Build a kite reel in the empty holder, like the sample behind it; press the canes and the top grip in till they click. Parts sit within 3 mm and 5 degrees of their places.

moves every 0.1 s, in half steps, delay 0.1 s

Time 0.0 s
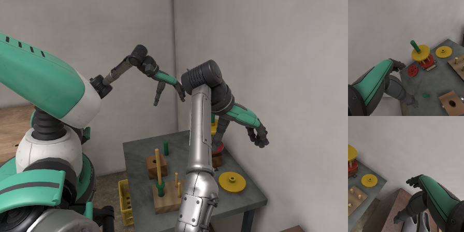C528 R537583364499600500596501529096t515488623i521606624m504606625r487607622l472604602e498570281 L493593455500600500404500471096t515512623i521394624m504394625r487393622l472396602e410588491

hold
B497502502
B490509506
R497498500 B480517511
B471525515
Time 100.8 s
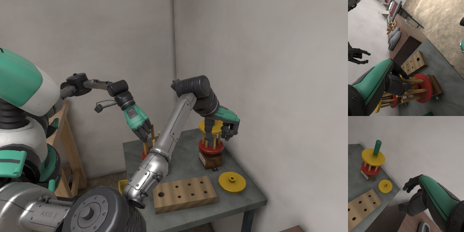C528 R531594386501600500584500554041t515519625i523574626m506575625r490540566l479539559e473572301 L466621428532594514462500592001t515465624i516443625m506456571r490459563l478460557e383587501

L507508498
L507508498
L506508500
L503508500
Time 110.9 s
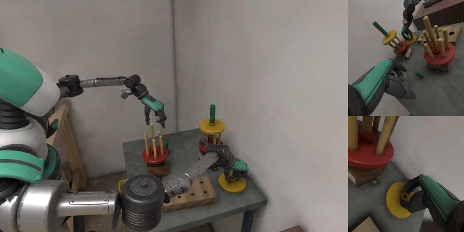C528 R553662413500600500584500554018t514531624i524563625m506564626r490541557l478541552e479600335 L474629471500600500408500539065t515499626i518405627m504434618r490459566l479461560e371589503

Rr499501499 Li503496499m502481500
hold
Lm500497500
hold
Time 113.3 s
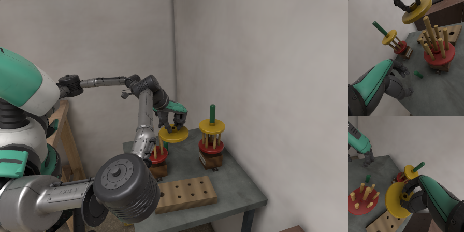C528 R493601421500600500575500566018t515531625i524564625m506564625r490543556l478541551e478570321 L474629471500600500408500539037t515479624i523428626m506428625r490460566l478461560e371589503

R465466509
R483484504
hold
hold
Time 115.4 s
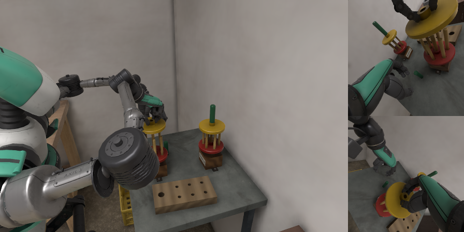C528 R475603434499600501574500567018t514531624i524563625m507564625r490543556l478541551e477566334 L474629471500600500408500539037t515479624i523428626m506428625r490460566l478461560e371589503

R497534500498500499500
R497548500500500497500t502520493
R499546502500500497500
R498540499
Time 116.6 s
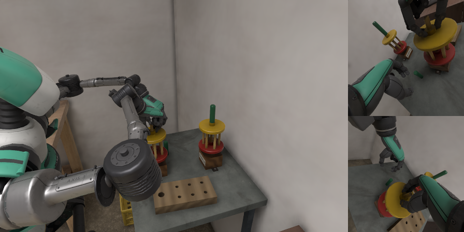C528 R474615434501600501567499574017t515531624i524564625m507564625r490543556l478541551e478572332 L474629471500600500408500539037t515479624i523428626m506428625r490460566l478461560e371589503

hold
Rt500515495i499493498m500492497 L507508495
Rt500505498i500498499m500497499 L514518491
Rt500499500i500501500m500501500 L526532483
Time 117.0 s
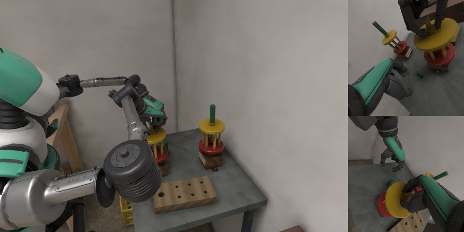C528 R474615434501600501566499575018t515531624i524564625m507564625r490543556l478541551e479572331 L474630471500600500408500538037t515479624i523428626m506428625r490460566l478461560e372589503

Rt500499500i500501500 L534542476
Rt500499500i500502500m500502500 L539548470
R501500498t500498500i500502500m500502500 L536546473
R500488500t500493500i500506500m500506500r500499501l500499501 L528536480
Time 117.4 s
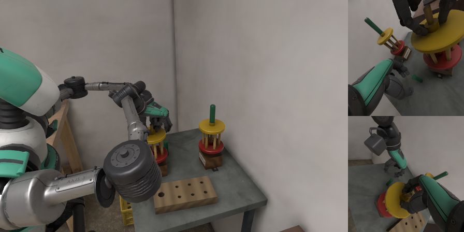C528 R474615434501600501566499575022t515529624i524566625m507566625r490543556l478541551e479572331 L481639465499600500408500539037t515479624i523428626m506428625r490460566l478461560e380592501

R500472500t500488500i500509500m500510500r500498504l500499504 L519524487
R500450500i500507500m500507500r500499503l500499503
R498438499t500496500i500503500r500499507l501498503
R504444495l501498503
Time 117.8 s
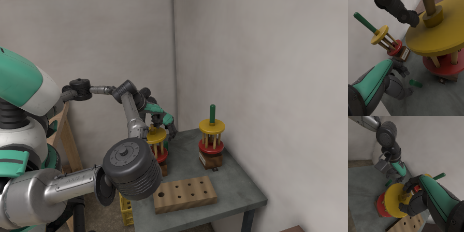C528 R474610434501600501566499575040t515519624i524574625m507574625r490541559l478540554e478570331 L485643463500600500408500539037t515479624i523428626m506428625r490460566l478461560e383594501

R515458489l501499503 L500500500
R539472476t500501500r500500502
R561478463l501500502
R576482452499500502500r500500501
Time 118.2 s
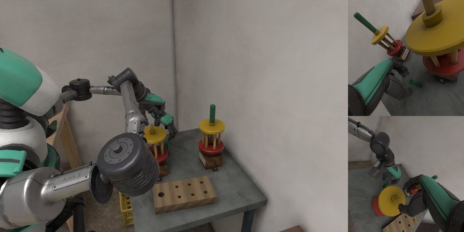C528 R478601432501600501565499576041t515519624i524574625m507575625r490540565l479539558e477567329 L485643463500600500408500539037t515479624i523428626m506428625r490460566l478461560e383594501

R584484446
R588484444l500501501
R588486444
R580486448
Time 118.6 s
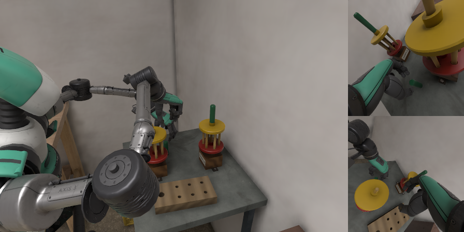C528 R494597421500600500565500576040t515519624i524574625m507575625r490540566l479539559e478570319 L485643463500600500408500539037t515479624i523428626m506428625r490460566l478461560e383594501

R572488454498500499500e495500472
R553490467 Le503492500
R535494478
R516496490
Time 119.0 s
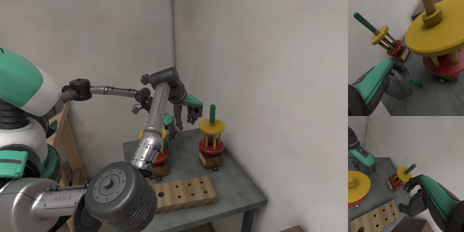C528 R509595412500600500565500576040t515519624i524574625m507575625r490540566l479539560e477571313 L485643463500600500408500539037t515479624i523428626m506428625r490460566l478461560e383593501

hold
hold
hold
L498514499
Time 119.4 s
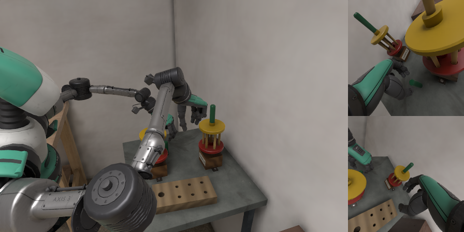C528 R511595411500600500565500576040t515519624i524574625m507575625r490540566l479539560e477571313 L485643463500600500408500539037t515479624i523428626m506428625r490460566l478461560e383593501

L498532499
L497546500
L499550502
L500546500
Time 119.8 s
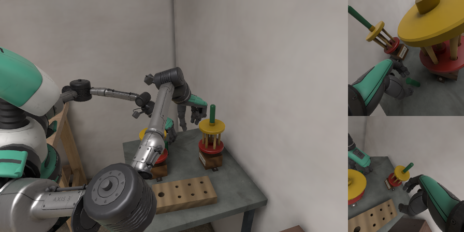C528 R511595411500600500565500576040t515519624i524574625m507575625r490540566l479539560e477571313 L485650463500600500408500539037t515479624i523428626m506428625r490460566l478461560e383594501

L500538500
L500520500501500498500
hold
L500500500
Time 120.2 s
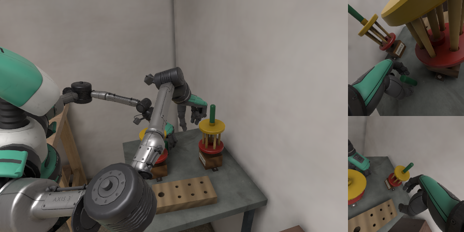C528 R511595411500600500565500576040t515519624i524574625m507575625r490540566l479539560e477571313 L485656463500600500408500539037t515479624i523428626m506428625r490460566l478461560e383597500

Lt500497500i500504500m500503500
Lt500495500i500506500m500505500
Lt500495500i500506500m500505500
Lt500495500i500506500m500505500
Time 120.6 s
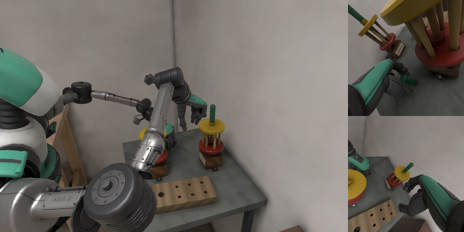C528 R511595411500600500565500576040t515519624i524574625m507575625r490540566l479539560e477571313 L485656463500600500408500539028t515475624i523433626m506432625r490460566l478461560e383597500

Lt500496500i500506500m500505500
Lt500496500i500506500m500505500
Lt500495500i500506500m500505500
Lt499500500i500501500m500505500
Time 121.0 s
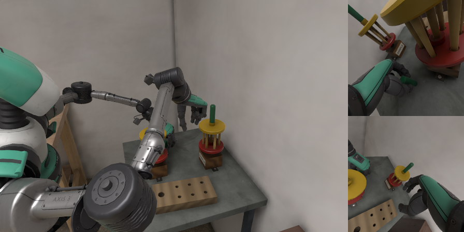C528 R511595411500600500565500576040t515519624i524574625m507575625r490540566l479539560e477571313 L485656463500600500408500539019t515472625i524439626m506438625r490460566l478461560e383597500

Lt500501500i500501499m500505500
Lt500497499i500504499m500501499
Lt501487497i499508498m500503498r500500498l501500498
Lt502480495i498510497m500505497r500500497l501500497
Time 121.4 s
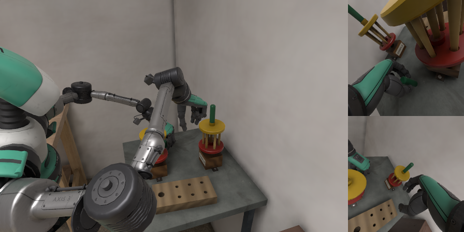C528 R511595411500600500565500576040t515519624i524574625m507575625r490540566l479539560e477571313 L485656463500600500408500539016t514471625i524441626m506440625r490459566l479461560e383597500

Lt502480494i498510497m500507497r500500497
Lr500500497l501500497
Li498511496r500500497
Lm499508497r500500497l501500498
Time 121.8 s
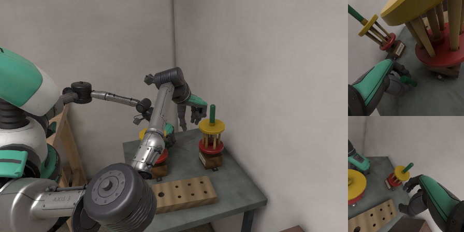C528 R511595411500600500565500576040t515519624i524574625m507575625r490540566l479539560e477571313 L485656463500600500408500539014t514469624i524441626m506440625r490460562l479461556e383597500

Lt503482494m499508496r500500497l500500498
hold
L498490499r500499497l500500498
L498474499
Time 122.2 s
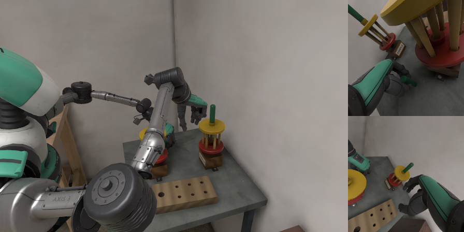C528 R511595411500600500565500576040t515519624i524574625m507575625r490540566l479539560e477571313 L485656463500600500408500539014t515469624i524441626m506441625r490460559l479461554e383597500

L500446497500498500500
L498418496500496500500i497511496m500507497r500499498l500499499
L497398492500494500500e497462503
L495388485500490500500
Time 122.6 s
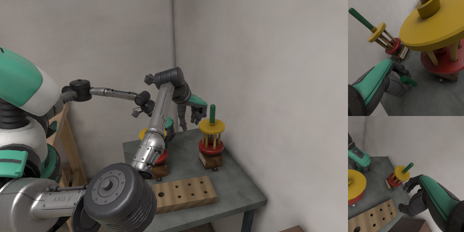C528 R511595411500600500565500576040t515519624i524574625m507575625r490540566l479539560e477571313 L484641463501600500407500536014t515470624i524441626m506441625r490458557l478460552e382592501

L493386478500488500500r499499499l500499499
L490388472500488500500
L489388467499486502500t503479493i498513495l500499499
L486392458499484502500m500508497r500499500e517456493
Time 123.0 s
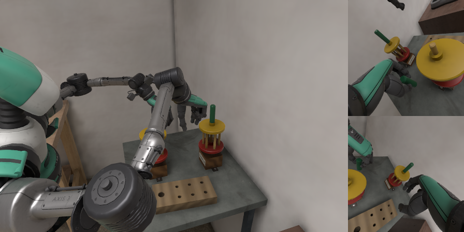C528 R511595411500600500565500576040t515519624i524574625m507575625r490540566l479539560e477571313 L483619457501600500404500528014t515470624i524441626m506441625r490458556l478459551e383585500

L484396449500484500500e519452490
L480400440500482500500e526450485
L479410436500480500500e529452482
L477426435499480502500
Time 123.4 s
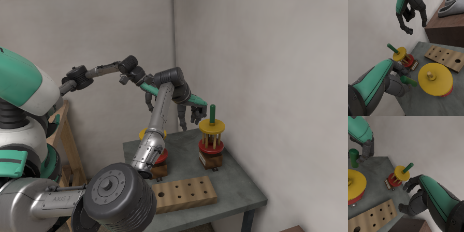C528 R511595411500600500565500576040t515519624i524574625m507575625r490540566l479539560e477571313 L479599446500600500401500515014t514469624i524441626m506441625r490457556l478459551e388575498

L480442440500482500500
L484464454500484500500
L489480467500486500500
L491490476499488502500
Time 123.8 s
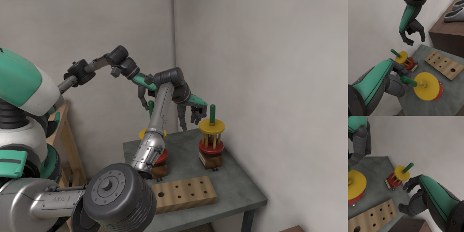C528 R511595411500600500565500576040t515519624i524574625m507575625r490540566l479539560e477571313 L476591437501600500400501504014t514469624i524441626m506441625r490457556l478459551e392570495

L493498481500490500500
L495506485500490500500
L498506490500492500500
L498504496
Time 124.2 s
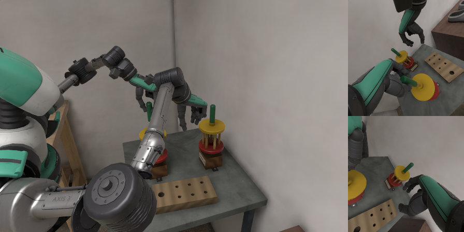C528 R511595411500600500565500576040t515519624i524574625m507575625r490540566l479539560e477571313 L474591433500600500400500496014t514469624i524441626m506441625r490457556l478459551e394568494

hold
hold
hold
L500502500
L500506500498500499500t504480493i497513495
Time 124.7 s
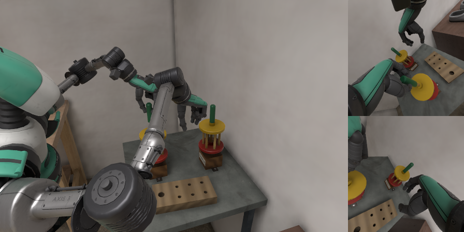C528 R511595411500600500565500576040t515519624i524574625m507575625r490540566l479539560e477571313 L474591433500600500400500496014t514469624i524441626m506441625r490457556l478459551e394568494

L498508499500500497500
L498508499498500496500
L500510500
L503510503t503486496i498511496m500505498
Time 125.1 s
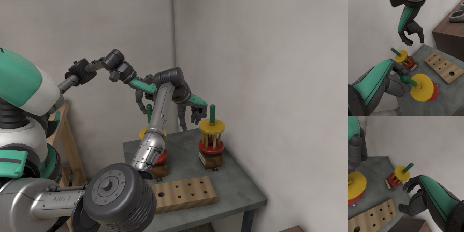C528 R511595411500600500565500576040t515519624i524574625m507575625r490540566l479539560e477571313 L474593433502600499400502496014t515470624i524441626m506441625r490457556l478459551e393570494

L505512504
L505514504
L502518501t503485496
L498522499
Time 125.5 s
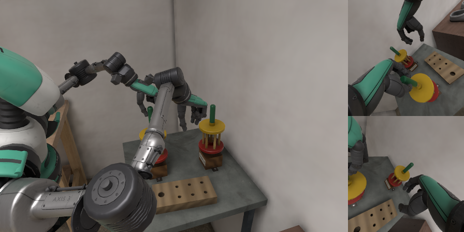C528 R511595411500600500565500576040t515519624i524574625m507575625r490540566l479539560e477571313 L475596434502600499400502496014t515470624i525442626m506441625r490457556l478459551e393571495

L498524499
L498522499
L500512500
hold
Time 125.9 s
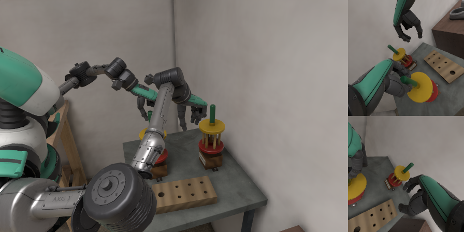C528 R511595411500600500565500576040t515519624i524574625m507575625r490540566l479539560e477571313 L475600434502600499400502496014t516470624i525442626m506441625r490457556l478459551e393573495

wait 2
Lt501492498i498505498m500502499
Lt500499500i500501500m500501500
L499498502t500501500i500499500m500499500
Lt500501500i500499500m500498500
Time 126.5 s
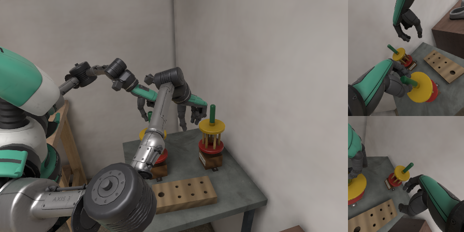C528 R511595411500600500565500576040t515519624i524574625m507575625r490540566l479539560e477571313 L475600434502600499400502496017t515472625i525440626m506440626r490457556l478459551e393573495

L498498499t500502500i500498500m500497500
Lt500502500i500497500m500497500
Lt500507500i500490500m500491500r500502503l500501503
L500496500t500507500i499489500m500490500r500503504
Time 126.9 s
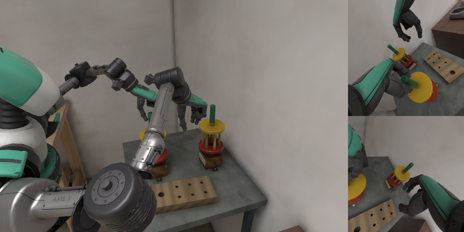C528 R511595411500600500565500576040t515519624i524574625m507575625r490540566l479539560e477571313 L475600434502600499400502496025t515475625i525436626m506435625r490458557l478459551e393573495

L500484500t500504500r500502506l501502506e500488497
L500468500l501501504e501478496
L500454500
L501452498r500500502l500500502
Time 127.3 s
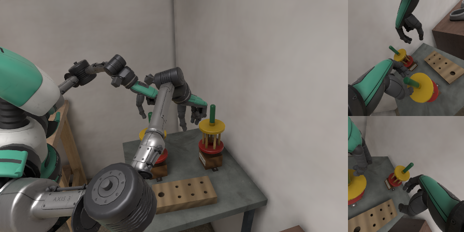C528 R511595411500600500565500576040t515519624i524574625m507575625r490540566l479539560e477571313 L475595434502600499400502496037t515479625i524427626m506428626r490460563l478461557e393570495

L513464501r500500502
L524482503r500500502
L531496504r500500502l501500501
L528502501l501500501
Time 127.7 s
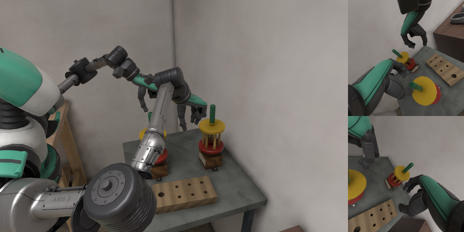C528 R511595411500600500565500576040t515519624i524574625m507575625r490540566l479539560e477571313 L478590434502600499400502496037t515479625i524427626m506428626r490460565l478461558e395568493

L517502502
Ll500500501
R498498499 L500500500
hold
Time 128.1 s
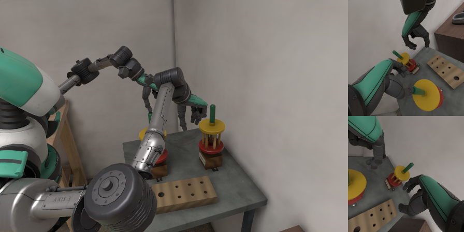C528 R511595411500600500565500576040t515519624i524574625m507575625r490540566l479539560e477571313 L482591434502600499400502496037t515479625i524427626m506428626r490460566l479461560e397568492

hold
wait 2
L499506502
L499512502
L500516500
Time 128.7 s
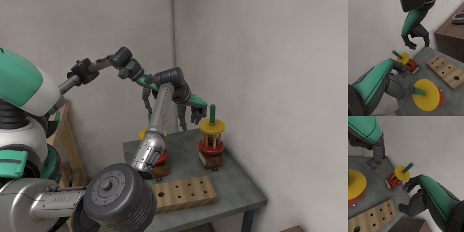C528 R511595411500600500565500576040t515519624i524574625m507575625r490540566l479539560e477571313 L482591434503600499400502496037t515479625i524427626m506428626r490460566l478461560e397568492

L500520500
L500522500
Lt499501500i500500499
L502522501
hold
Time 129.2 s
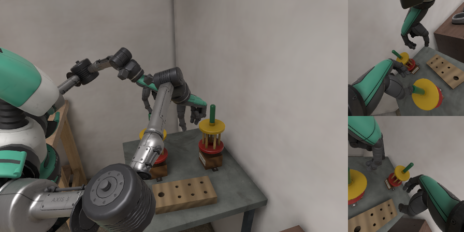C528 R510595410501600500565500576040t515519624i524574625m507575625r490540566l479539560e477571313 L481592434502600498400502496034t516477624i524428625m506428626r490460566l478461560e397569492

Lt499503501
L502522501t499504501
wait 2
L502506501t499505501
L500490503t499509501i500497500m500497500
L492478512t499511501i500495500m500495500
L479470524501500498500t500506500
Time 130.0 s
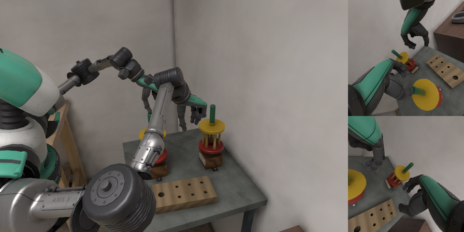C528 R511595411500600500565500576040t515519624i524574625m507575625r490540566l479539560e477571313 L481591434501600499400501496040t515481624i524427625m506427626r490460566l478461560e398569492

L456472544t501500500
L439478564502500501500t501497500
L428484580e413516536
L426488584502500501500e407514530
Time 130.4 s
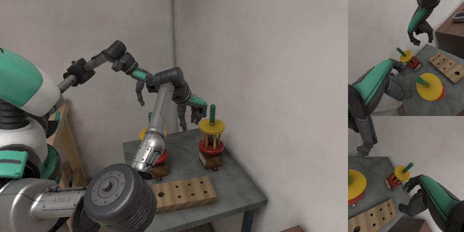C528 R511594410500600500565500576040t515519624i524574625m507575625r490540566l479539560e477571313 L474586442502600499400502496048t515485625i524423625m506423626r490460566l478461560e389569496

L428490580502500501500
L433488571
L449494556502500504500
L467494538
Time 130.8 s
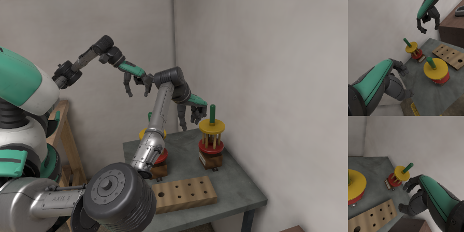C528 R511595411500600500565500576040t515519624i524574625m507575625r490540566l479539560e477571313 L460584458502600500400502496047t515484625i524423625m506423626r490460566l478461560e371573501

L487498518
L496498505
hold
hold
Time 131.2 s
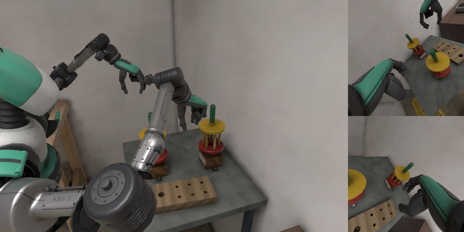C528 R511595411500600500565500576040t515519624i524574625m507575625r490540566l479539560e477571313 L455583464500600501400500496047t515484625i524423625m506423626r490460566l478461560e366575502

hold
hold
L500500500
hold
